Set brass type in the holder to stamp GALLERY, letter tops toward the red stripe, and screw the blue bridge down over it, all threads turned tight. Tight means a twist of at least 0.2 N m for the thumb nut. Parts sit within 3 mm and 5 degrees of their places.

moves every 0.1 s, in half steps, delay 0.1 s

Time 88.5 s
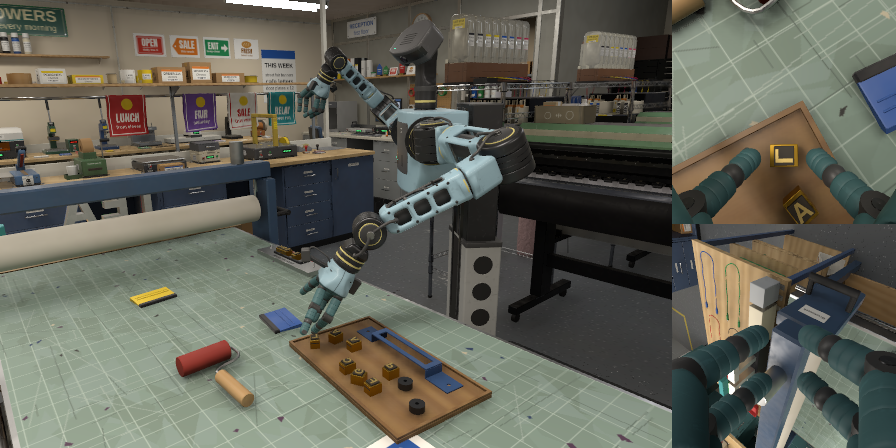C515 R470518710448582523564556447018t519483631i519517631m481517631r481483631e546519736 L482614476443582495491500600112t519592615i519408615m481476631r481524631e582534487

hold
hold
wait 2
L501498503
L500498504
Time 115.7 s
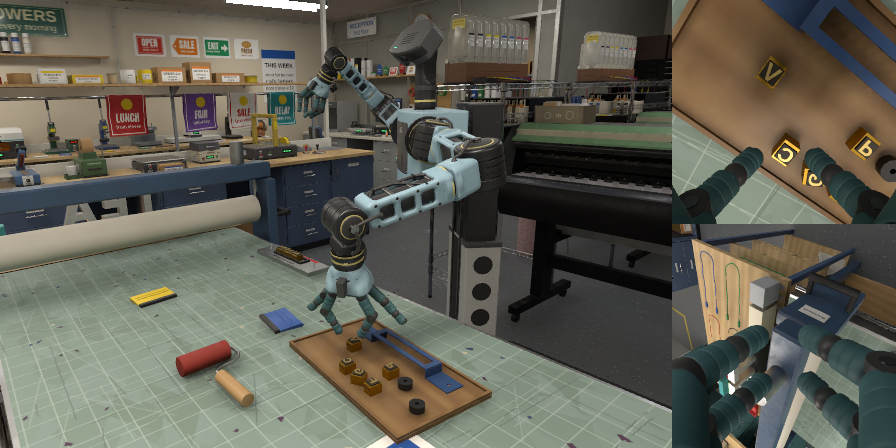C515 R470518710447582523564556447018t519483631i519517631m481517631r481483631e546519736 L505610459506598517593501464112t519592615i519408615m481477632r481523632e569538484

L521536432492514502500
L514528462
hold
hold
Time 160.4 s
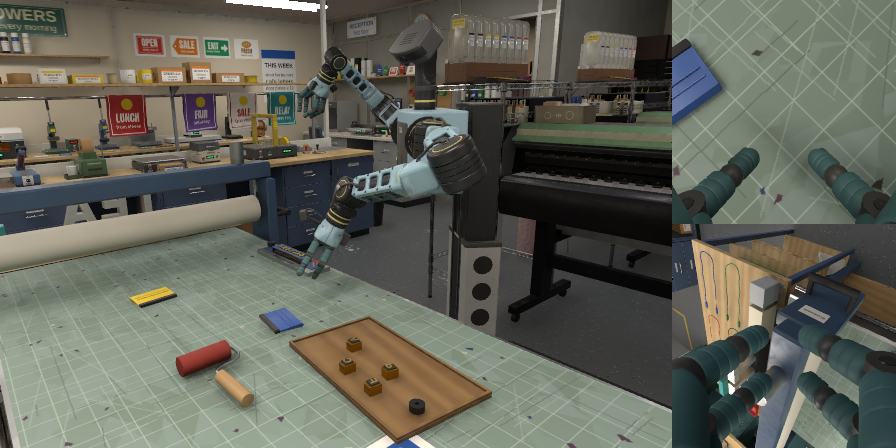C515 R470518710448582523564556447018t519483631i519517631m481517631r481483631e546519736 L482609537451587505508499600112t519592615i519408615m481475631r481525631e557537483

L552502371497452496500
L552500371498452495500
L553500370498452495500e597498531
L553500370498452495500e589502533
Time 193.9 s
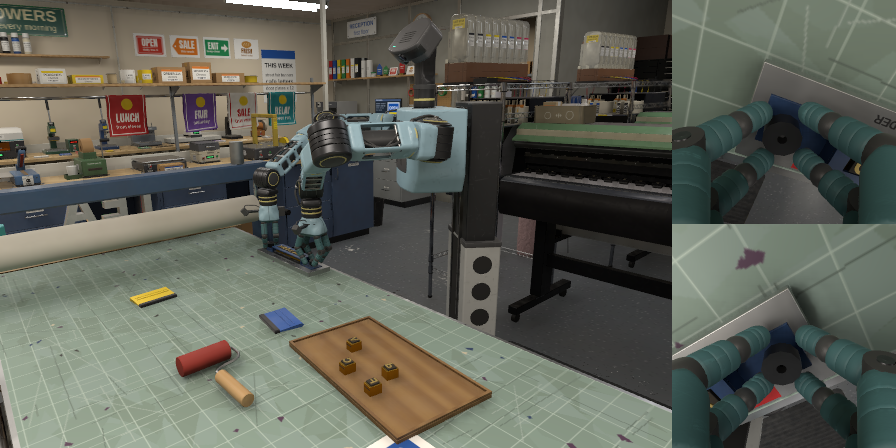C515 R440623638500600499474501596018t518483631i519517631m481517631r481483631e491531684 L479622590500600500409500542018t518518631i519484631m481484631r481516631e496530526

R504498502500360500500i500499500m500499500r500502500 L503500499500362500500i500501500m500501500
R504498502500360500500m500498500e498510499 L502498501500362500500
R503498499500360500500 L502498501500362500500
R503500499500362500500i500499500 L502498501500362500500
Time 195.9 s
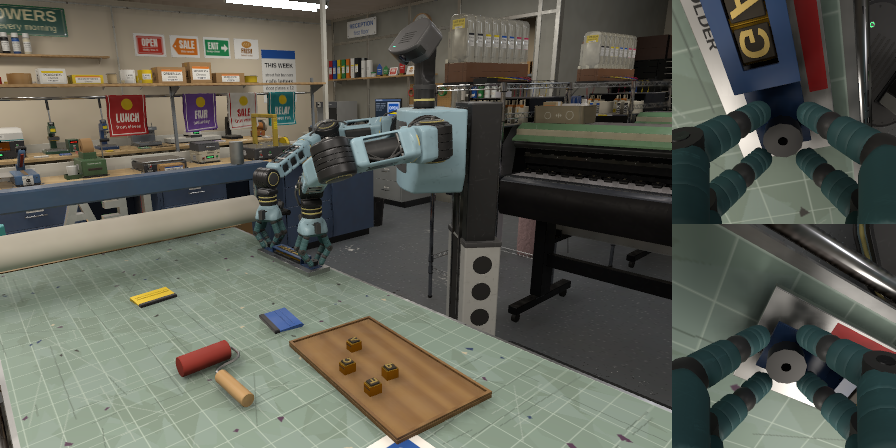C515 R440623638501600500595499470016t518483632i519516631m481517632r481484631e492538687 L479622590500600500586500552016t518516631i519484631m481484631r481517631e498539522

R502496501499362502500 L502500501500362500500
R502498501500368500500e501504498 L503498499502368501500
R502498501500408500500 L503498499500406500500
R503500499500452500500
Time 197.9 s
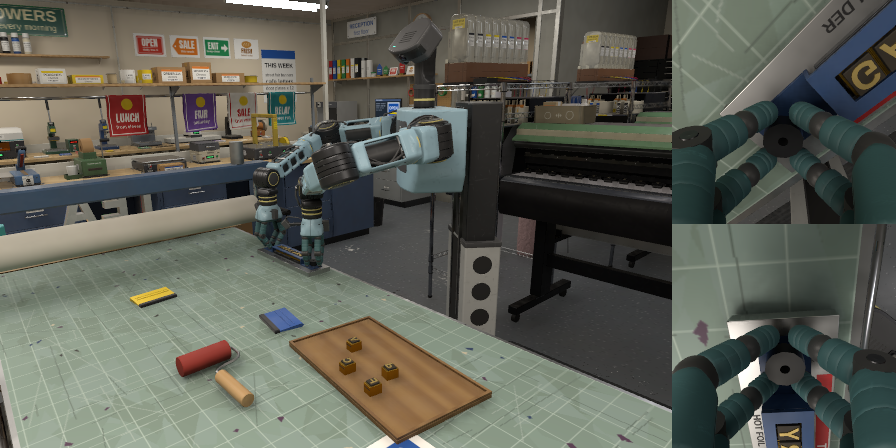C515 R440622638500600500581500558003t518490632i519510631m481513632r481489632e492538687 L479622590500600500510500599005t518510631i519489631m481488631r481511631e499542521

Rt500503498i500496498m500492497r500506497 Lt500501500i500505500m500505500r500495500
Rt500509495i500486492m500481492r500516492 Li500505500r500496500
Rt500503497i500494496m500489496r500508496 Lt500495498i500506498m500505498r500494498
Rt500501499i500497498m500494498r500504498 Lt500485494i500517491m500515492r500484491
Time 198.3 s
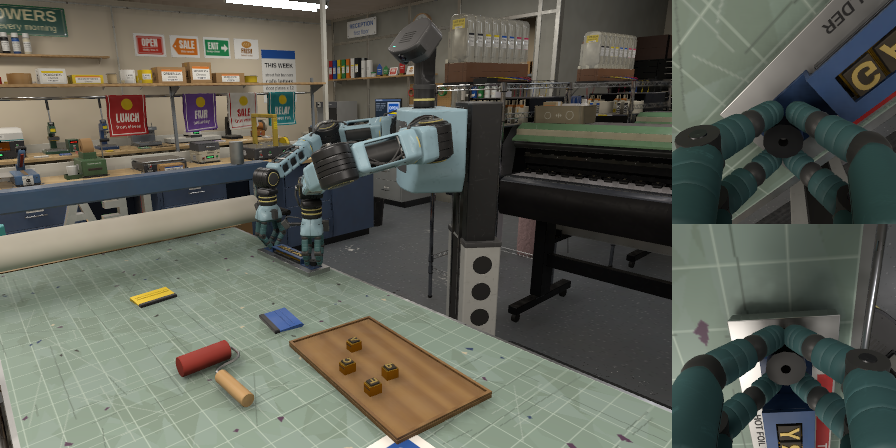C515 R440623638500600500581500558000t518494631i519506631m481510631r481492631e492538687 L479622590500600500510500599001t518509631i519492632m481492631r481507632e499542521

Rt500509495i500485492m500485493r500515492 Lt500481491i500522486m500521487r500478486
Rt500517490i500474484m500474485r500526484 Li500523486m500521487r500478486
Rt500521488i500470480m500469480r500530480 Lr500479487
R501496503502502501500 L503498499500502500500
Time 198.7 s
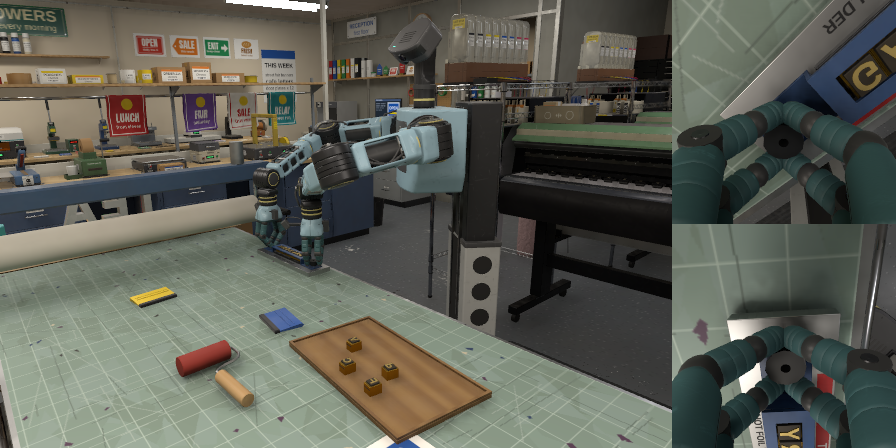C515 R441623637500600500581500558000t519495630i519506630m481506630r481495630e492538687 L479623590500600500510500599000t519505630i519494631m481494630r481505630e499542521

R501496503500508500500t500518490i500473481 L502498501500508500500
R501496503500522500500m500472481 L502498501500522500500
R501496503499542502500r500525483 L502498501500540500500t500485492i500523486m500521488r500478487
R501496503501574503500 L502498501500574500500t500486493i500522487m500520489r500479488e496488503
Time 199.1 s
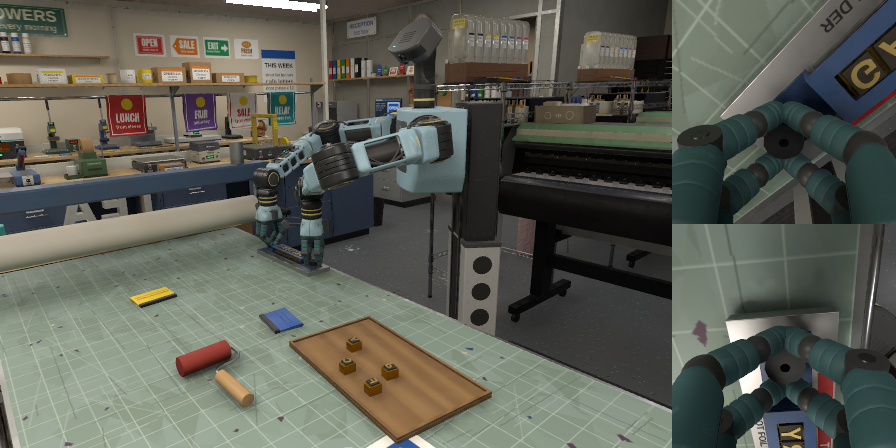C515 R441623637501600500584500555000t519497629i519504630m481504629r481497629e492539687 L479623590500600500515500599000t519505630i519494631m481494630r481505630e499542521

R501496503502604501500e498498495 L502498501500604500500
R501496503500626500500 L502496501500626500500
R501496503500634500500e498496495 L502496501500632500500t499484491i500525484m500523486r500476485
R501496503499638502500 L502498501500634500500t499482490i500528482m500526484r500473483
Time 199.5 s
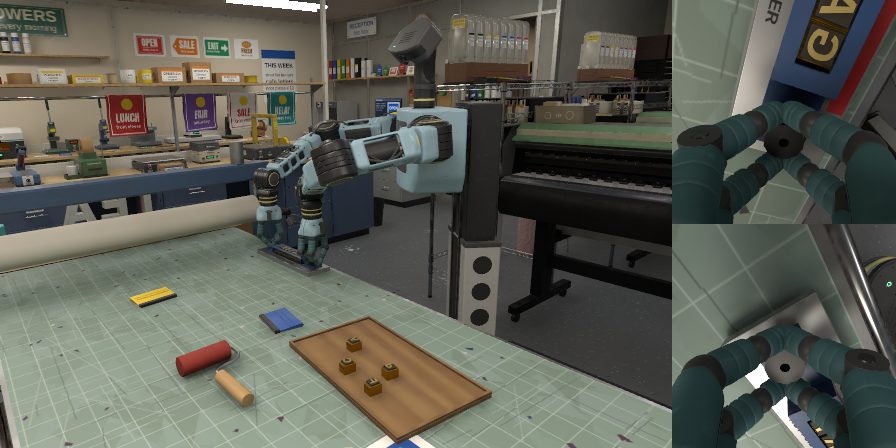C515 R441623638500600500600500505000t519497629i519504630m481504629r481497629e492538687 L479623590500600500563500578000t519505630i519494631m481494630r481505630e498540521

R501496503500636500500e497492494 L502498501500634500500t499480488i500530479m500528481r500471480e497486505
R501496503500636500500 L502498501500636500500
R499496502500636500500 L502496501500636500500
R500496500500636500500e498496495 L502496501500636500500e497484505
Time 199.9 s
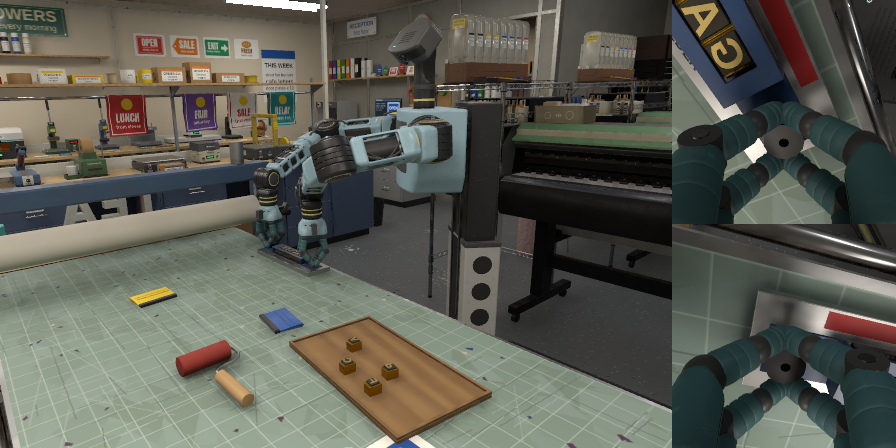C515 R441623638500600500573500432000t519498629i519504630m481505630r481497629e491537687 L479623590500600500600500509000t519504630i519494631m481495630r481505630e497538522

R500496500500636500500 L502496501500634500500
R500496500499636502500m500472481 L502498501500634500500
R499496502499636502500e498492495 L502496501500634500500e495490509
R499496502499636502500 L502496501500636500500
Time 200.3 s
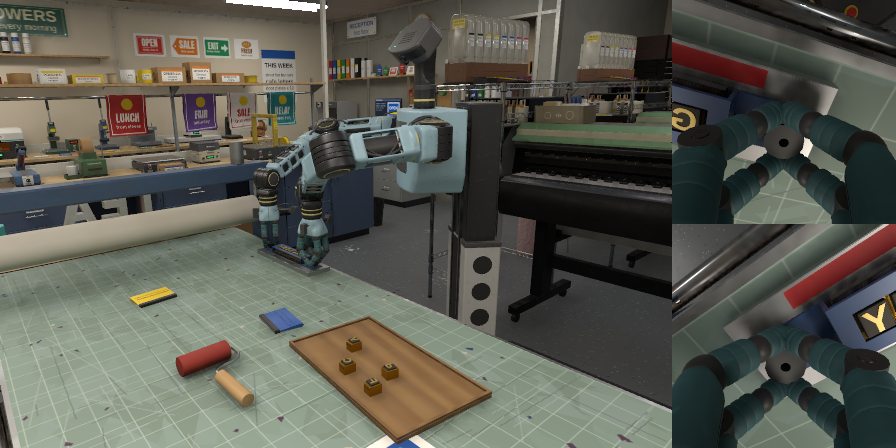C515 R441623638500600500501500400000t519498629i519504630m481505630r481498628e491537687 L479623590500600500576500435000t519504630i519494631m481495630r481505630e497536523

R499496502500636500500 L502496501498636499500
R499496502500636500500e498494492 L502498501498636499500e496488507
R499496502500636500500 L504496502498634499500
R499496502500636500500 L504496502500634500500
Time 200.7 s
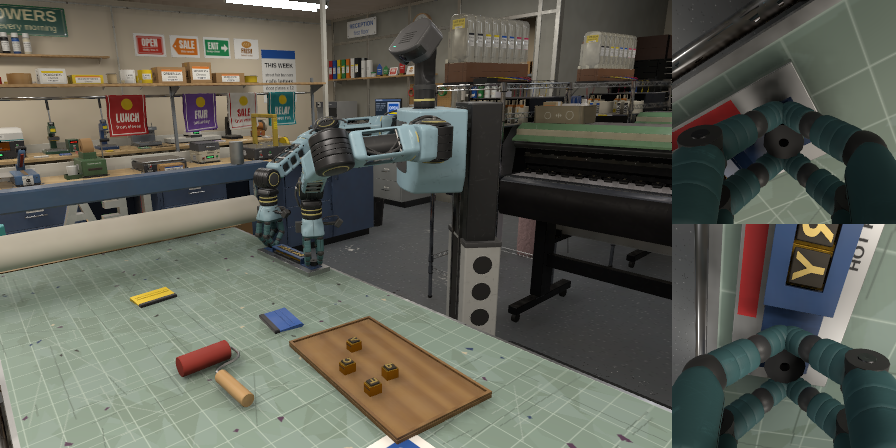C515 R441623638500600500429500430000t520498629i519504630m481505630r481498629e491536686 L479623590500600500505500400000t519504630i519494631m481495630r481505630e496534524

R499496502500636500500e498494492 L504496502500634500500e497488505
R499496502500636500500 L503496499500636500500
R499496502501636503500 L503496499500636500500
R499496502501636503500r500525482e498492492 L503496499500634500500e499492506
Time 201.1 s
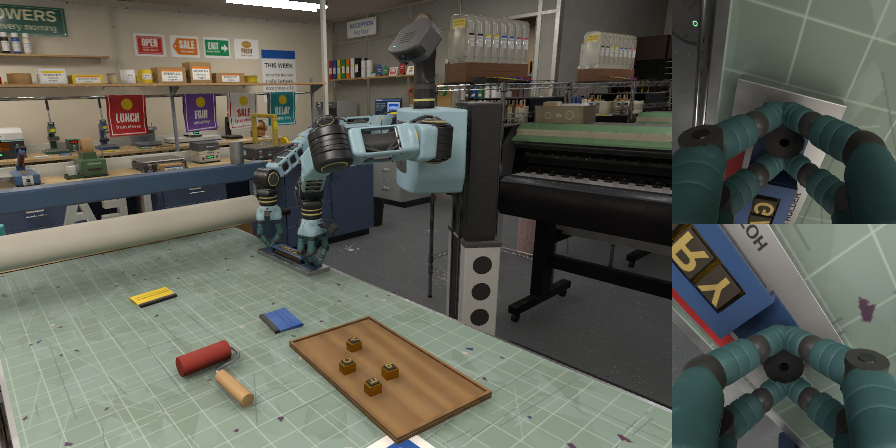C515 R441623638501600500400501503000t520497629i519504630m481505630r481498629e491534685 L479623590500600500432500427000t519503629i519495630m481495630r481505630e496532524

R499496502501636503500t499518489 L502496501500634500500
R499496502500636500500e497490489 L502496501500634500500
R499496502500636500500 L502496501500636500500t500483490
R499496502500636500500 L502496501499636502500
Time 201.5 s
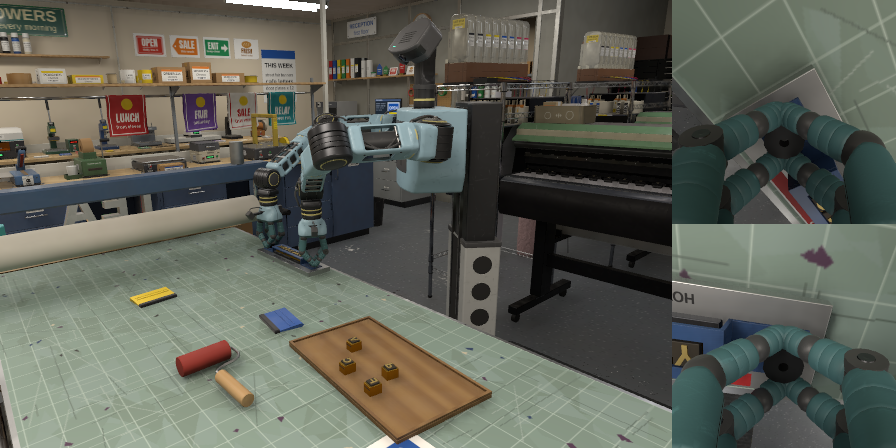C515 R441623638500600500433500574000t519496630i519504630m481504630r481498629e491533685 L479623590500600500400500497000t519502629i519495630m481495630r481505630e496531525

R499496502501636503500e497490489 L502496501499636502500e498490508
R499496502501636503500 L502496501500634500500
R499496502500628500500 L503496499500628500500
R499496502500592500500e499494490 L502496501500590500500
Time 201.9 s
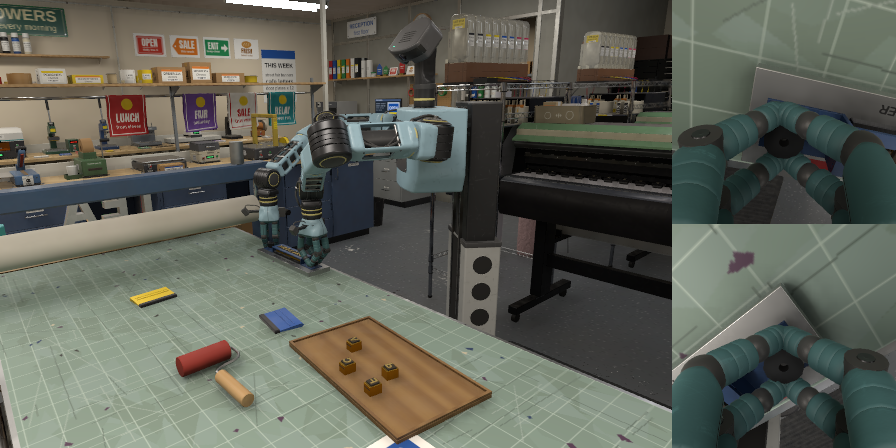C515 R441623638500600500507500600000t519496630i519503629m481504630r481498628e490531683 L479623590500600500429500570000t519501629i519494631m481495630r481505630e495530526

hold
L502496501500514500500
Lt499489494i500523485m500521487r500478486
Lt499490494i500523486m500520488r500479487
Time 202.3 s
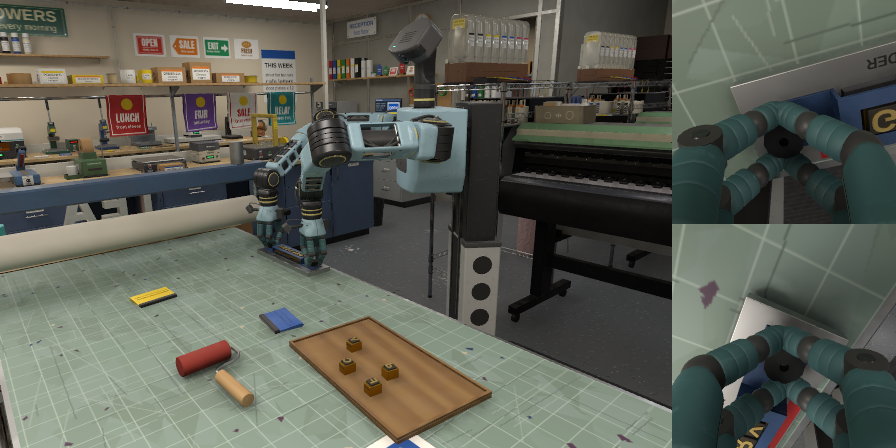C515 R441623637500600500545500589000t519497629i519503629m481504630r481498628e490530683 L479623590500600500462500592000t519501628i519494631m481495630r481505630e495530526

Rr500524483 Lt499491495i500522487m500519489r500479488
Rt499511493i500482488m500481488r500516490 L503496499500498500500t499496498i500515491m500513493r500486492
R498496504499488502500t499498499i500499497m500498497r500500499 L503496499500488500500t499507501i500501497m500500498r500500498
R498496504499450502500t499489502i500511502m500510501r500487503 L502496501500450500500t499514503i500491500m500491501r500510501e500496500
R499496502500406500500t500487502i500513502m500513502r500485503 L502496501500408500500t499514502i500488501m500490501r500510500
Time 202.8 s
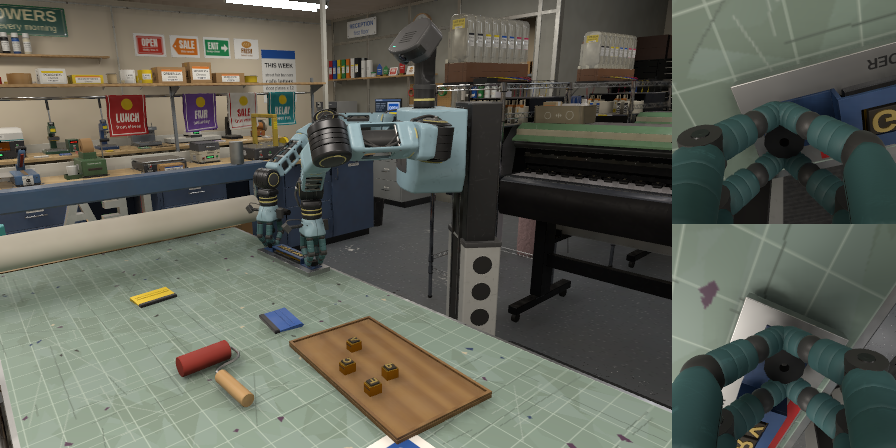C515 R441623637500600500544500590000t519496629i519503629m481504629r481498628e490530683 L479623590500600500460500592000t519502629i519495630m481494630r481506631e496530526

R499494502500376500500t500487503i500515503m500514503r500484503e501510503 L503496504499378502500t500513502i500487502r500511501
R500498504500364500500t500493501m500513502r500487502 L502500501500366500500m500495501
R502498501500360500500t500499500i500503500m500505500r500496500 L502500501500362500500t500501500i500498500r500503500e500510500
R503498499500360500500m500499500r500501500 L503500499500360500500r500499500
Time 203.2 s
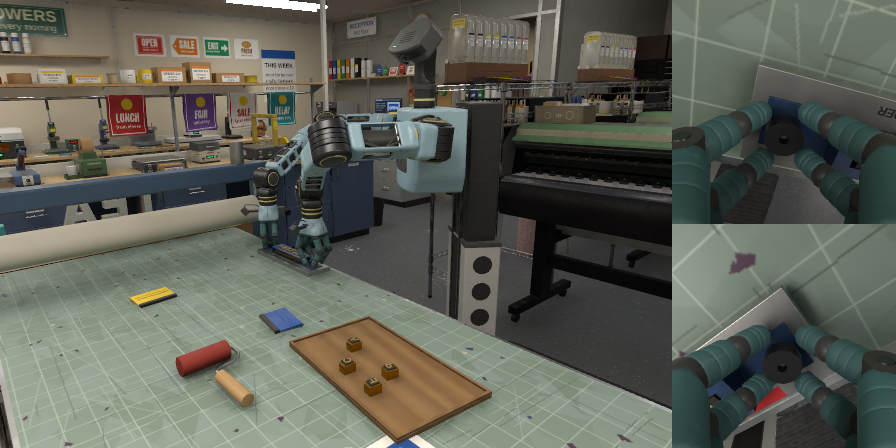C515 R440622638500600500484500599017t519483631i519517631m481517631r481483631e491531684 L479622590500600500414500552018t519518631i519483631m481485631r481516631e496530526

R503498499500360500500e501512503 L503498499500360500500t500498500r500499500e500506500
R503498499500362500500i500499500 L503500499500362500500
R502498501500362500500i500499500 L502500501500362500500i500501500
R502500501500362500500e503510504 L502500501500362500500e498510499
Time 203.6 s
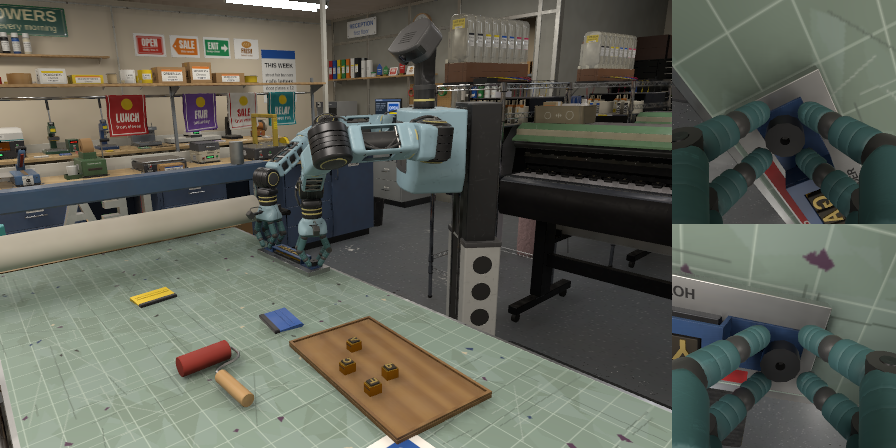C515 R440622638500600500416500554017t519484631i519517631m481516631r481483631e491533685 L479622590500600500404500472017t519516631i519483631m481484631r481516631e496531525

R502500501500362500500 L503498499500360500500
R502500501500362500500e502506501 L503498499500362500500
R503498499500362500500 L503498499500362500500
R503498499500360500500 L502500501500362500500e501510498
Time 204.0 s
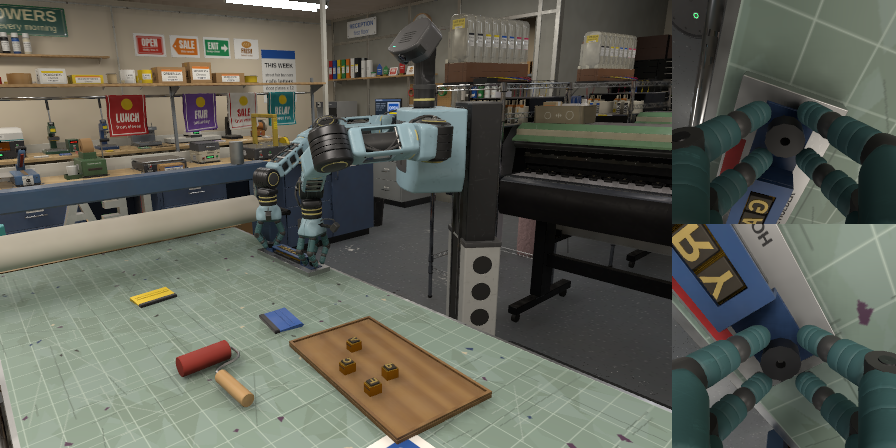C515 R440623638500600500403500475016t519484631i519516631m481516631r481484631e491535686 L479622590500600500456500410016t519516631i519484631m481484631r481516631e496533524

R503498499500360500500 L502500501500360500500
R502498501500360500500e499504497 L502500501500360500500
R504500502500362500500 L503498499499362502500
R503498499500362500500 L503498499499362502500e501506498
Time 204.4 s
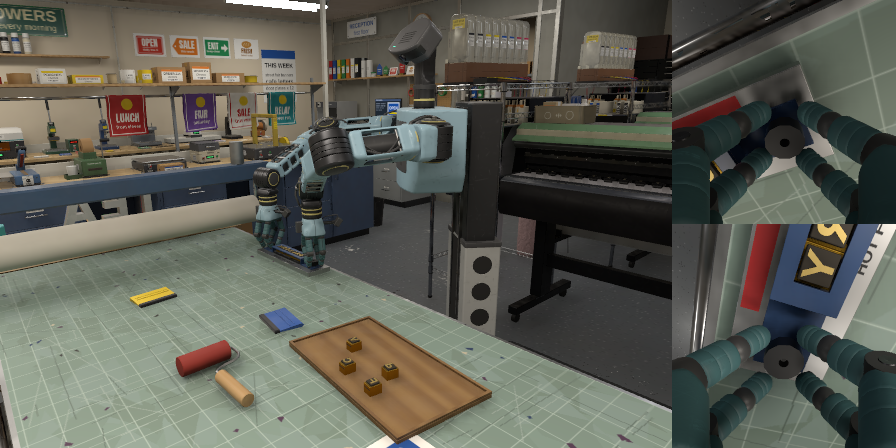C515 R440623638500600500453500412016t519484631i519516631m481516631r481484631e491536687 L479622590500600500536500407016t519516631i519484631m481484631r481516631e497535523

R503498499500362500500 L503498499500362500500
R503498499500362500500 L500500500502362501500
R502500501500362500500e501506498 L500500500502362501500
R502500501500362500500 L501500498499362502500
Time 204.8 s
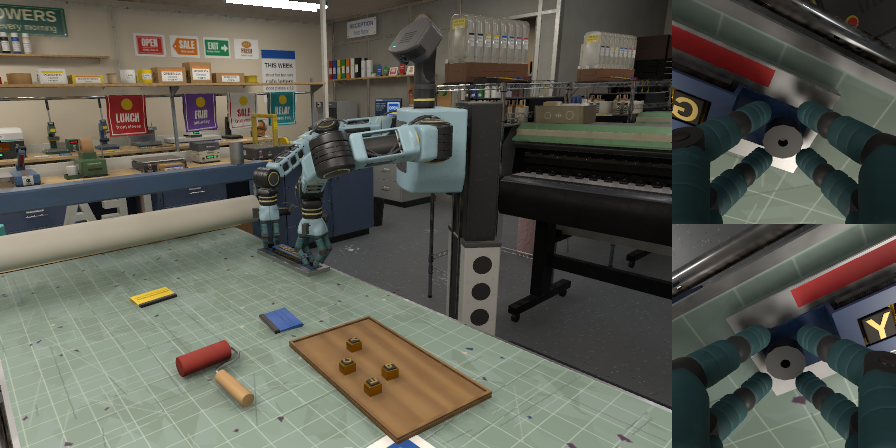C515 R440622638500600499533500405016t519484631i519516631m481516631r481484631e491537687 L479622590500600500593500463016t519516631i519484631m481484631r481516631e497537523

R502498501502360501500 L503498499500360500500e503508495
R503498499502360501500 L503498499500360500500
R504498500500360500500e499504497 L502498501500362500500
R502498501500362500500 L504500500499362502500
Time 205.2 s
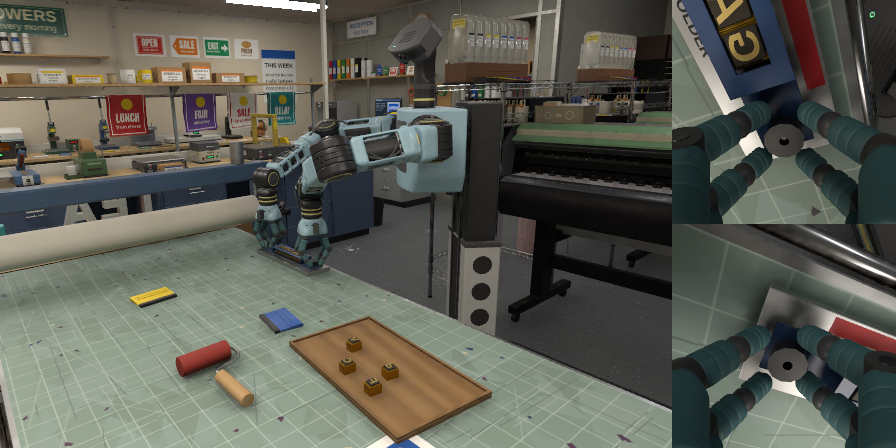C515 R440622638500600500592500460016t519484631i519516631m481516631r481484631e492538687 L479622590500600500590500543016t519516631i519484631m481484631r481516631e498539522

R502498501500362500500 L502500501499362502500e503516499
R502498501499370502500 L503500499499368502500
R503498499500408500500 L502498501500408500500
R503500499500452500500 L502498501502452501500
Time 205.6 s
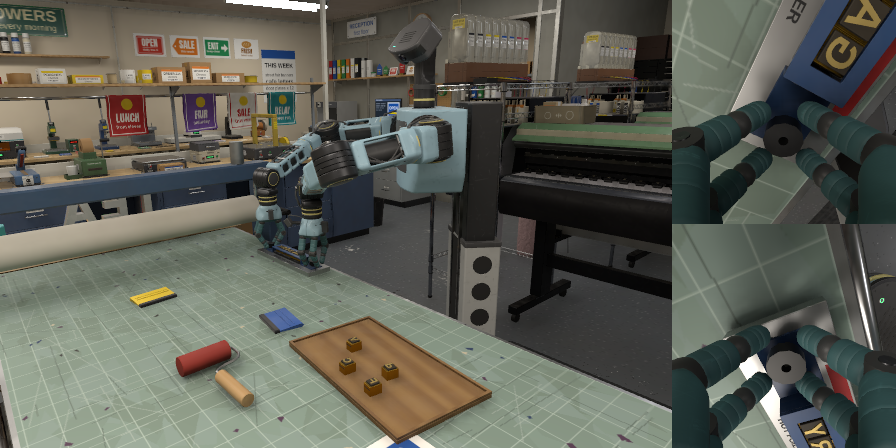C515 R440622638500600500592500539016t519484631i519516631m481516631r481484631e492538687 L479622590500600499530501595016t519516631i519484631m481484631r481516631e498541521

R502500501500484500500
hold
L503500499500500500500
hold
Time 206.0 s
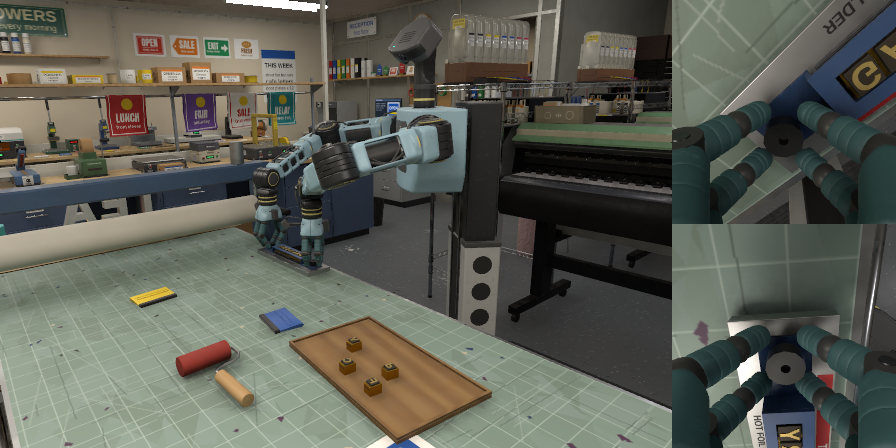C515 R440623638500600500581500558016t519484631i519516631m481516631r481484631e492539688 L479622590500600500509500600016t519516631i519484631m481484631r481516631e499542521

Rt500505500i500496500m500495500r500505500 Lt500495500i500505500m500505500r500495500
R503498499 L502498501
Rt500505500i500495500m500495500r500505500 Lt500495500m500505500r500495500
Rt500505500i500495500m500499500r500505500 Lt500495500i500505500m500505500r500495500
Rt500505500i500496500r500505500 Lt500495500i500505500m500505500r500495500
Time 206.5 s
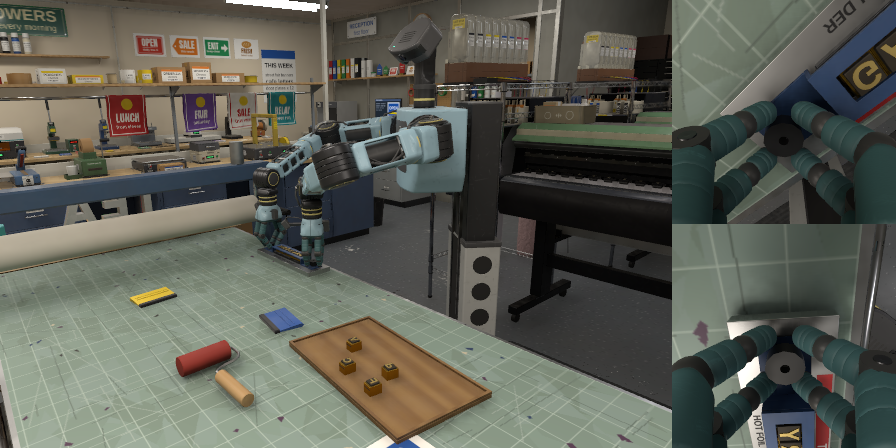C515 R440623638500600500581500558008t519488631i519513631m481513632r481488631e492539688 L479622590500600500509500600008t519512631i519488631m481488631r481512631e499542521

Rt500505500i500495500r500505500 Lt500495500m500505500r500495500
Rt500505500i500495500r500500499 Lt500499500i500505500m500506500r500495500
Lt500498499i500502499m500503499r500498499
Rt500502499i500497499m500494498r500506498 Lt500490495i500514493m500515492r500487493
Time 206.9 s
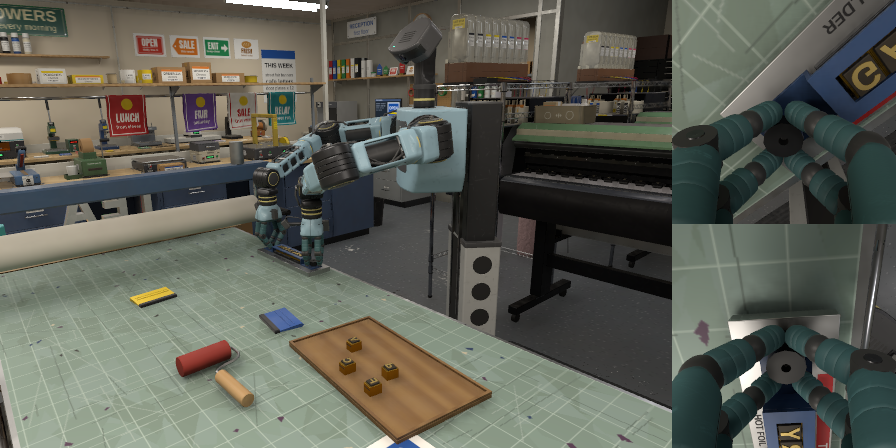C515 R440622638500600500581500558000t519494631i519508631m481514632r481490632e492539688 L479622590500600500510500600001t519508632i519491631m481492632r481508631e499542521

Rt500503498i500495497m500492497r500508497 Lt500482490i500525485m500526484r500476485
Rt500502498i500496497m500493497r500508498 Lt500477487i500531479m500532478r500469479
R502498501500504500500t500503499i500495498m500493498r500507498 L502498501500504500500t500480488m500530479
R504498502500508500500t500503499r500507498 L502498501500508500500t500487493i500521487m500523486r500478487
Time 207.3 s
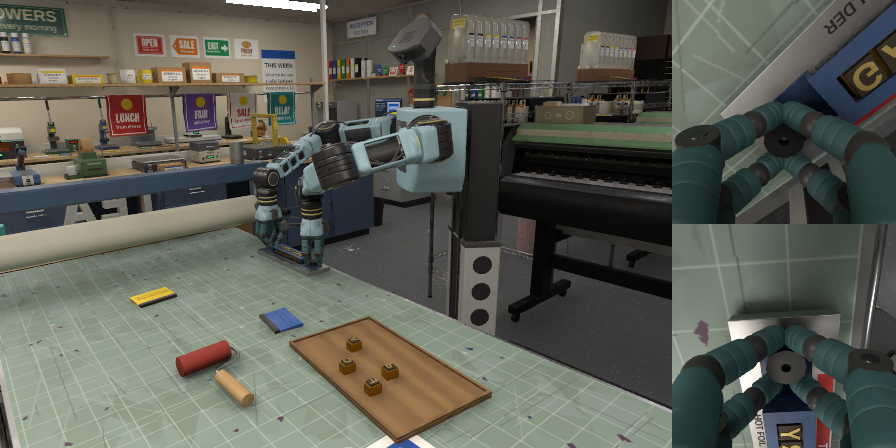C515 R440623638500600500581500558000t519494631i519507631m481511631r481492631e492539688 L479623590500600500510500600000t519503629i519495630m481495630r481505630e499542521

R504498502500522500500t500509496i500487494m500486494r500515493 L502498501500522500500t499489494i500520488m500521487r500479488
R503498504500540500500t500514492i500478488m500477488r500523487 L502498501499540502500e496488503
R501498503500574500500t500516491i500476486m500476487r500525485e498496495 L502498501499574502500
R501498503500606500500t500517490i500474484m500476485r500526484 L504498502500604500500t499490495
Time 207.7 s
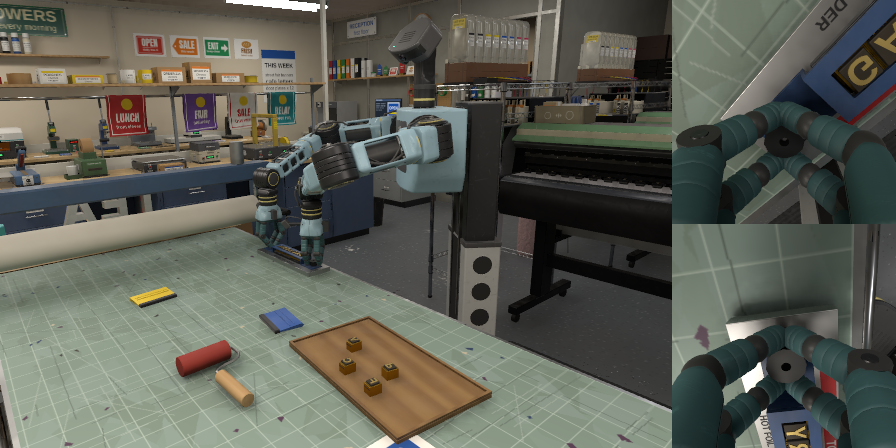C515 R440623637500600500587500549000t519495630i519506630m481507630r481495630e492539688 L479623590500600500521500598000t519502628i519495630m481495630r481505630e499542521

R501498503502626501500t500519489i500472481m500473483r500527481 L502498501500626500500
R501498503500634500500t500520488i500471479m500472481r500528480e498494495 L503498499500632500500t500488494i500524486m500524485r500476486
R502496501500636500500t500518489i500472481 L503498499500634500500t500486492i500526483m500527482r500473483e495486509
R502496501500636500500 L502498501500634500500t500484490i500529480m500530479r500471480
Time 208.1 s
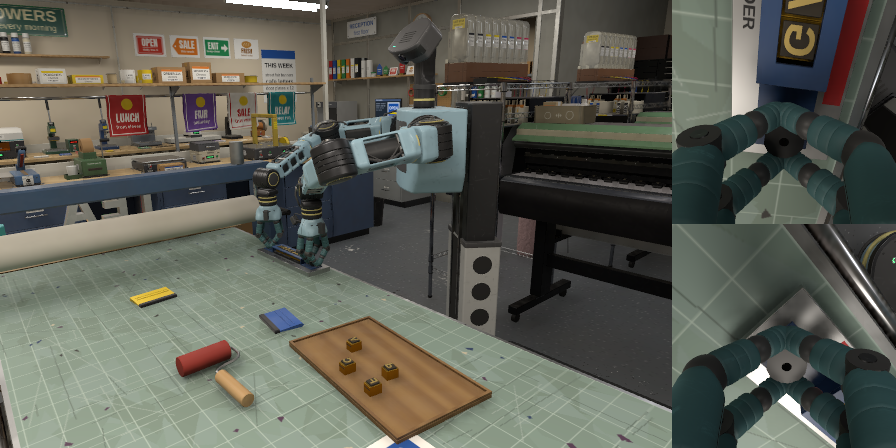C515 R440623638500600500599500484000t519497629i519505630m481507630r481496630e492538687 L479623590500600500577500564000t519501628i519495630m481495630r481505630e498540521

R502496501500636500500 L502498501500636500500
R502498501500636500500 L502498501500636500500t499485491
R502498501500636500500e497500496 L502498501500636500500e496484507
R500496500500636500500t499517490i500472480 L502498501500636500500
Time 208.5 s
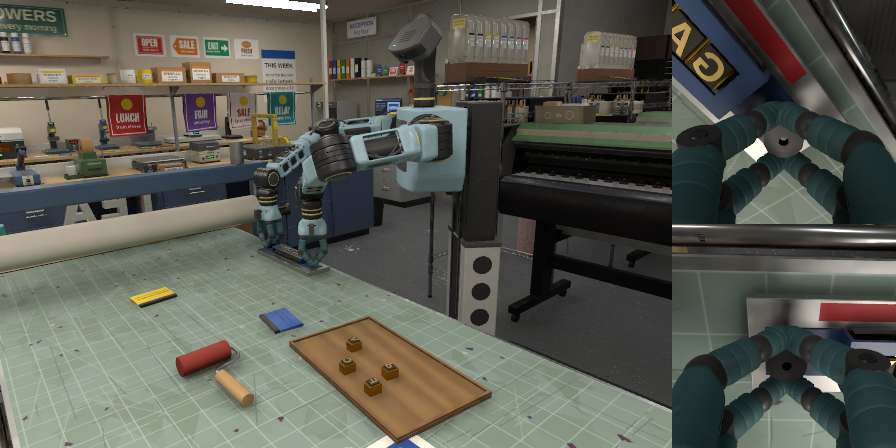C515 R441623638500600500557500418000t520498629i519505630m481507630r481497630e491537687 L479623590500600500599500489000t519500628i519494631m481495630r481505630e497538522

R500496500500634500500 L502498501500636500500
R500496500500634500500e496496491 L502498501498634499500
R500496500500634500500m500473482r500527481 L502498501498634499500
R500496500501636503500 L502498501498634499500e495486509
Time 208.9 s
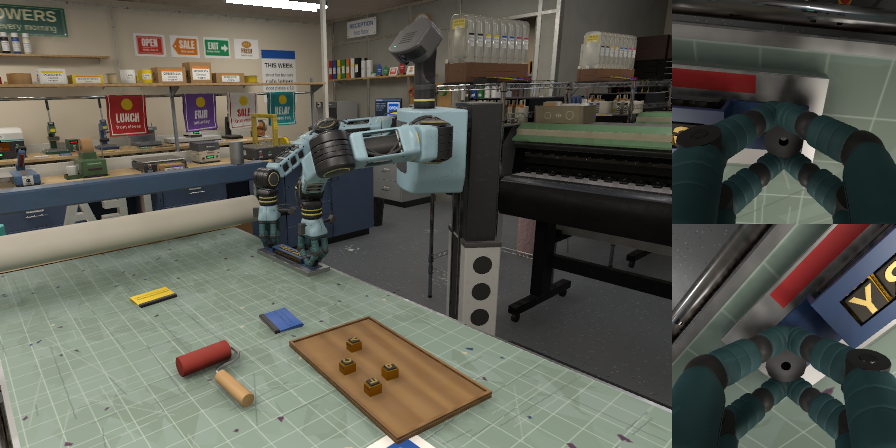C515 R441623638501600500480500402000t520498629i519505630m481505629r481498629e491537687 L479623590500600500561500421000t519500628i519493631m481495630r481505630e497535523

R498496499501636503500 L504498502500636500500i500532478
R497496501499636502500e496494491 L504498502500636500500
R497498501499636502500 L504498502500636500500
R499496502499636502500e496490491 L504498502500634500500e494490506
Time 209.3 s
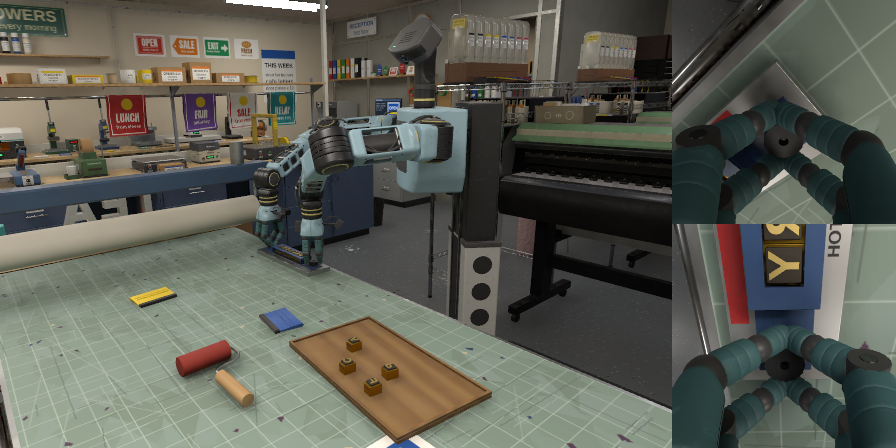C515 R441623638500600500416500446000t520498629i519505630m481505629r481498629e491535686 L479623590500600500486500401000t519500628i519492632m481495630r481505630e496534524

R499496502500636500500 L504498502500634500500
R499496502500636500500 L504498502500634500500
R499496502499636502500t499518489i500471480e497502496 L504498500500636500500e497490505
R499496502499636502500 L503498499500636500500
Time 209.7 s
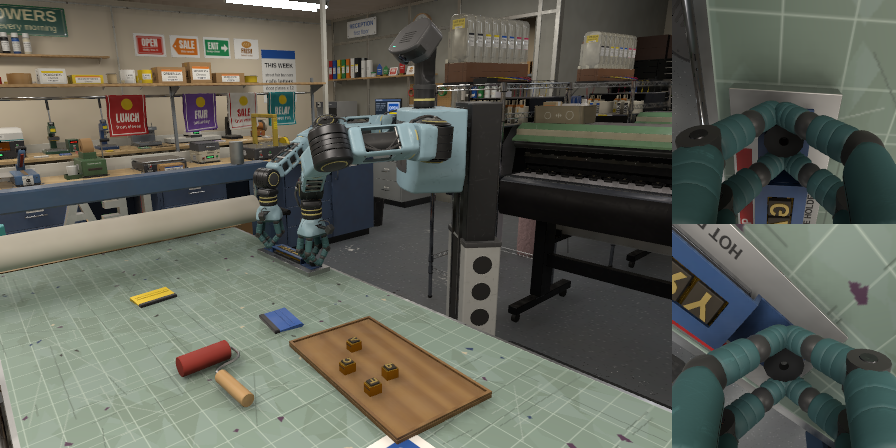C515 R441623638501600500403501524000t520497629i519506630m481504629r481498629e491534685 L479623590500600500419500441000t519500628i519492632m481495630r481505630e496532524

R499496502499634502500 L503498499500636500500
R499498502500634500500e496486486 L503498499499634502500
R499496502502636501500 L503498499499634502500
R499496502502636501500 L503496499499636502500e497488510
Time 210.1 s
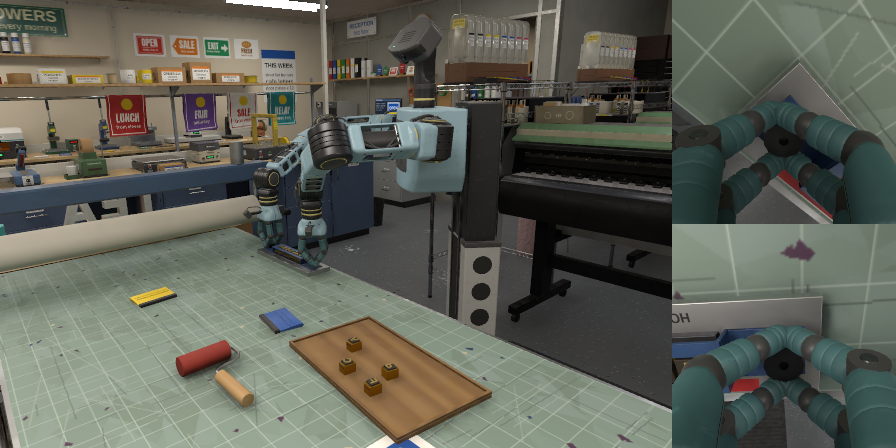C515 R441623638500600499449501586000t520497629i519506631m481504629r481498629e491533685 L479623590500600500402500518000t519500628i519492632m481495630r481505630e496531525

R499496502502636501500m500475483e498488487 L503498499498636499500e498490508
R498496504500628500500 L502496501498628499500
R498496504500590500500 L503498499500590500500
R498496504500548500500 L503496499500548500500
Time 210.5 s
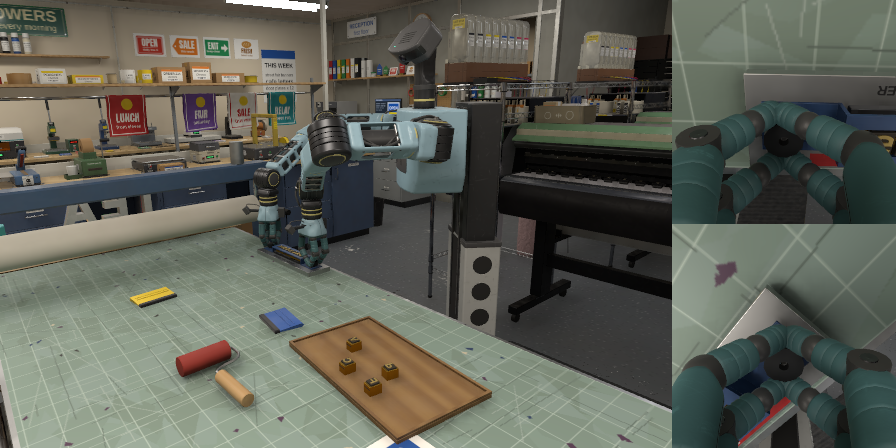C515 R441623637500600500526500596000t520497629i519506631m481504629r481498629e490531683 L479623590500600500444500583000t519500628i519492632m481495630r481505630e495529526

hold
hold
hold
R498496504499496502500 L502498501500496500500i500532478m500529480
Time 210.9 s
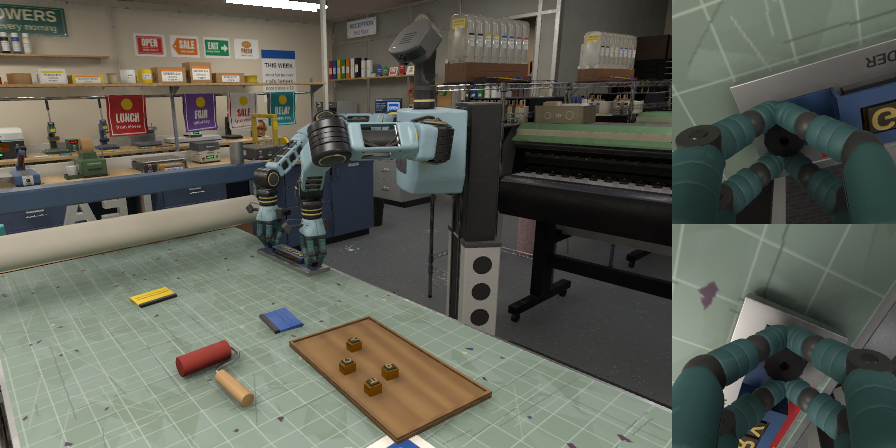C515 R441623637501600500546500589000t520497629i519506631m481504629r481498629e490530683 L479623590500600500463500593000t519501628i519492632m481495630r481505630e495529526

R498496504499488502500t499511493i500479486m500483489r500517488 L502498501500486500500t499492495i500524485m500520487r500479487
R498496504499450502500t499498499i500495496m500499498r500500498 L502498501500448500500t499505501i500507495m500503497r500496497
R498496504502406501500t499488502i500508500m500511502r500488502e500506500 L503498499500406500500t499514503i500494499m500490501r500509501e500500500
R498496504502374501500t499486503i500511502m500513503r500486502 L502496501500376500500t499514503i500490500m500489501r500511501
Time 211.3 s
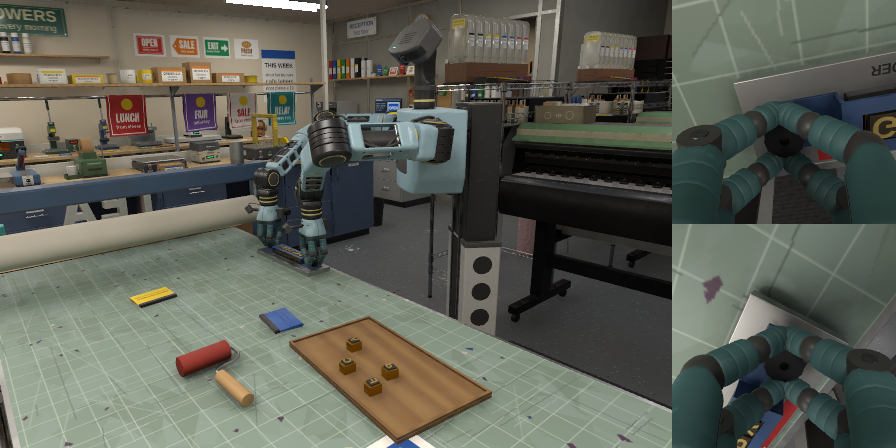C515 R441623638500600499533500595000t519497628i519504629m481504628r481497629e490531683 L479623590500600500448500586000t519503628i519495630m481494630r481506630e495530526

R499496502500362500500t499486502i500513502m500515503r500485502 L502496501499364502500t500513503i500487502m500491501
R499498502500360500500t500493501m500511503r500487502e500512504 L502500501499362502500i500490501r500509501
R502500501500360500500t500499500i500503500m500503501r500493501 L502500501500362500500t500502501i500497501r500503501
R503498499500360500500r500500501 L503500499500362500500r500501500e500506500
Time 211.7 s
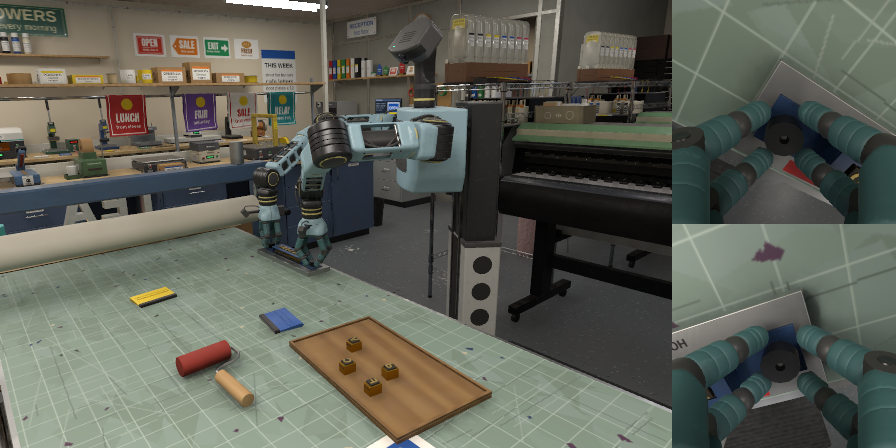C515 R440623638500600500455500589018t518482631i519517631m481518631r481482631e491532684 L479622590500600500403500523018t519517631i519483631m481484631r481516631e496530525

R505498498500360500500m500498499r500503500 L503498499500362500500t500499500
R503498499500360500500e500510500 L502498501500360500500i500501500
R502500501500362500500 L502498501500360500500
R502500501500362500500 L502500501500360500500
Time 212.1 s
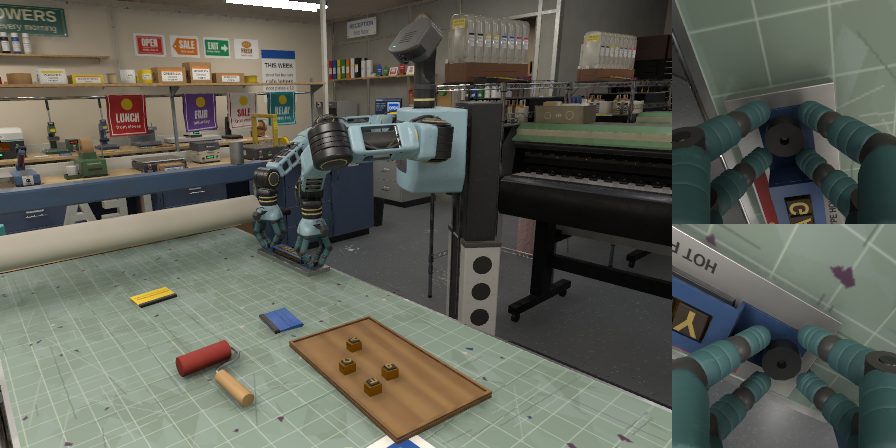C515 R440622638500600500404500526017t518484631i519517631m481517631r481483632e491534685 L479622590500600500417500444017t519517632i519483632m481484631r481516631e496531525

R502498501500362500500e500508500 L503500499500362500500e500510496
R503498499500360500500 L503500499499362502500
R502498501500360500500 L502498501499362502500
R503498499500360500500e501508498 L502498501500360500500e500512496
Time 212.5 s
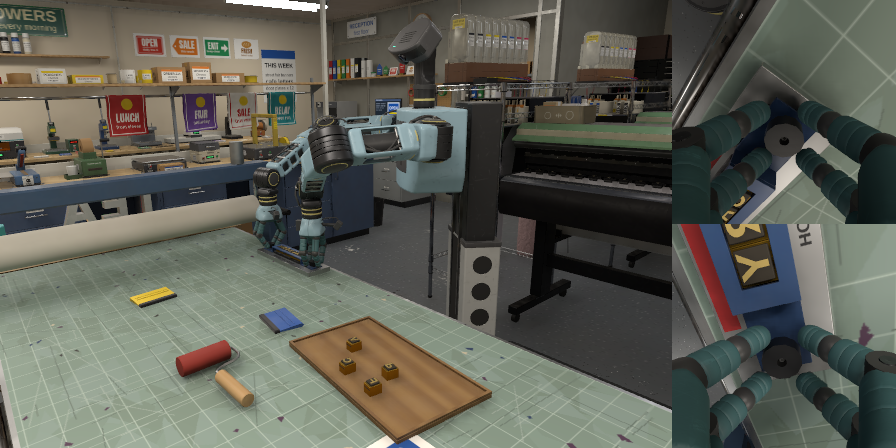C515 R440622638500600500415500447017t518484631i519517631m481516631r481483632e491535686 L479622590500600499485499401017t519517632i519483632m481484631r481516631e496533524

R502500501500362500500 L502498501502360501500
R503498499500362500500 L503500499502362501500e502506496
R503500499500362500500 L503500499500362500500
R502498501500360500500e499508497 L503500499500362500500
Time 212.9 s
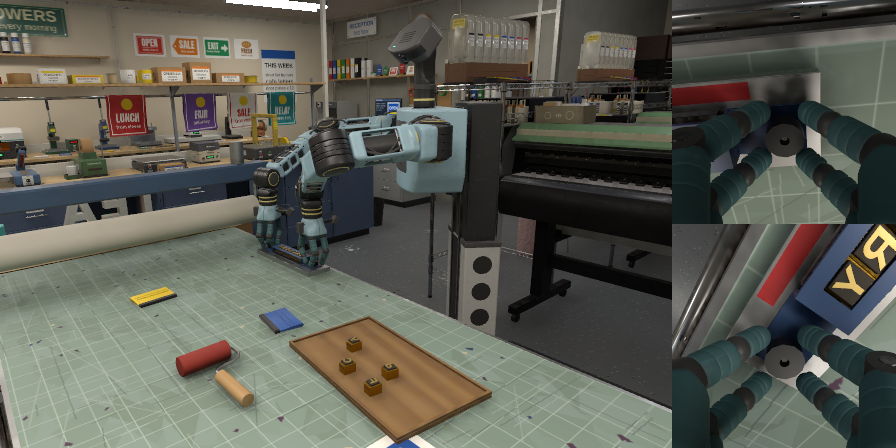C515 R440623638500600499482499402017t518484631i519517631m481516631r481483632e491536687 L479622590500600500563500422017t519517632i519483632m481484631r481516631e497535523

R502498501500360500500 L503498499500360500500
R502498501502360501500 L502498501499360502500
R503498499502362501500e499504497 L500498500499360502500e503512499
R504500500502362501500 L503500499499362502500
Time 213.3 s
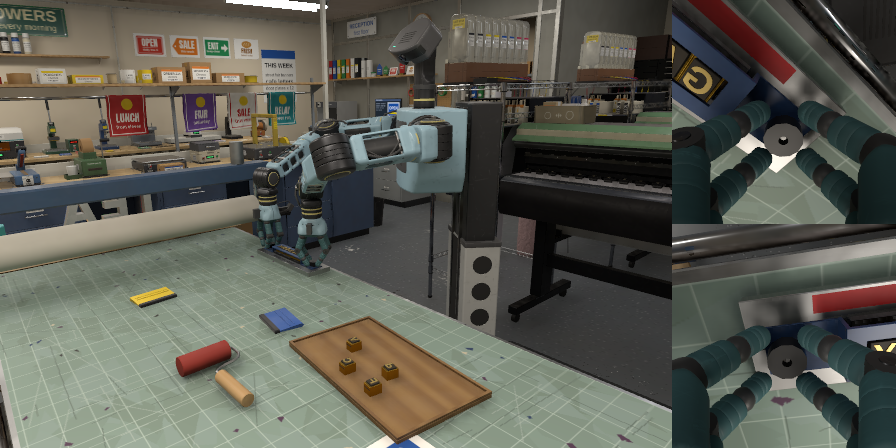C515 R440622638500600500560500420017t518484631i519517631m481516631r481483632e491537687 L479622590500600499600500494017t519517632i519483632m481484631r481516631e497537522

R502498501500362500500 L503500499502362501500
R502500501500360500500e497508496 L503500499502362501500e504512497
R502498501500360500500 L502500501502362501500
R503498499500360500500 L502498501499362502500
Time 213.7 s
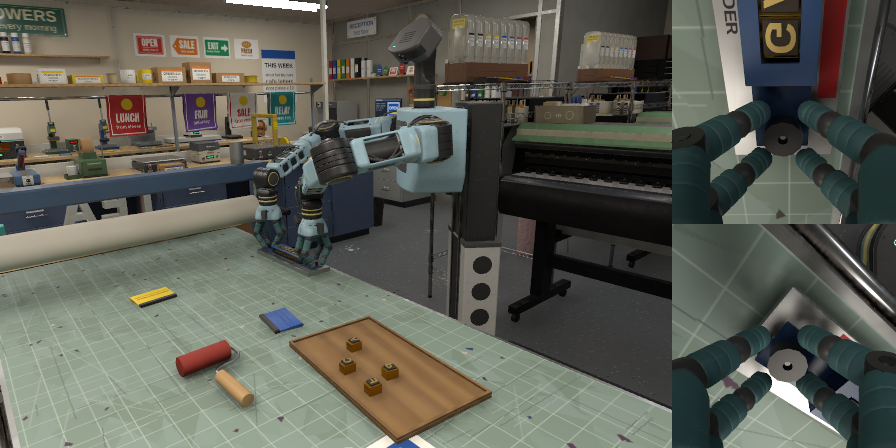C515 R440623638500600500600500490017t518484631i519517631m481516631r481483632e492538687 L479622590500600500573500569017t519517632i519483632m481484631r481516631e498540521

R503498499500370500500e499502497 L502498501500368500500e504514497
R502498501500408500500 L503498499500406500500
R502498501500452500500
hold
